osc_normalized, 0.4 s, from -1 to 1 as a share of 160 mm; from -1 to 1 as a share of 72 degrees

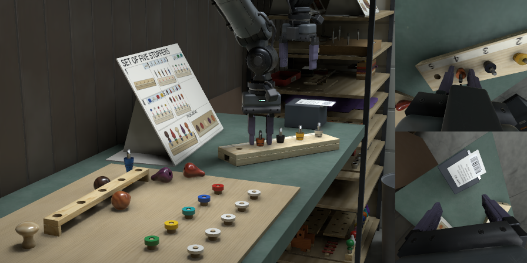R 359 -330 201, 0 0 -100, -96 26 0, 94. L 343 40 49, 0 0 -100, -89 -45 0, 34. Base. Camera -185 1489 439, 43 -87 -23, -90 -44 -1

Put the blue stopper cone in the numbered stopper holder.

[0.000, 0.000, 0.000, 0.000, 0.000, 0.000, -1.00, 0.001, 0.003, 0.093, 0.000, 0.000, 0.000, 0.28, 0.000, 0.000, 0.000]
